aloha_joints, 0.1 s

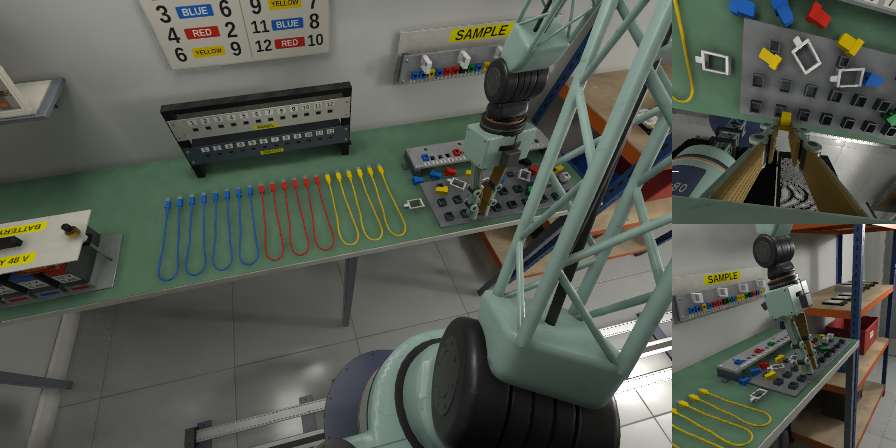R joints 29 36 132 -24 26 -10, 438 -292 912, -25 -6 -97, 6 -100 4, 20. Torso joints 163. Base. Camera 48 195 1579, 53 -12 -84, -22 -98 0
[0.504, 0.632, 2.296, -0.414, 0.446, -0.166, 0.12, 0.163, 0.000, 0.000, 0.000]

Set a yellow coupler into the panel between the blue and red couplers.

[0.515, 0.654, 2.194, -0.217, 0.560, -0.212, 0.07, 0.163, 0.000, 0.000, 0.000]
